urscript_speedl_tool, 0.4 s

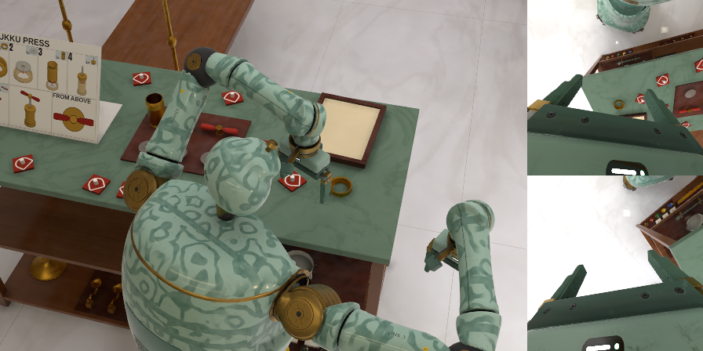R 374 1284 873, 0 100 0, -74 0 68, 110. L 57 1205 1093, 0 100 0, -74 0 68, 110. Base. Camera 1507, -2 73 68, 100 3 0

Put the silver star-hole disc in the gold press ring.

speedl(in_tool([0.000, 0.000, 0.000, 0.00, 0.00, 0.00]), a=5) # right
rq_move(0) # right
speedl(in_tool([-0.013, 0.176, 0.047, 0.00, 0.00, 0.00]), a=5) # left
rq_move(0) # left
set_base([0.000, 0.000, 0.000])
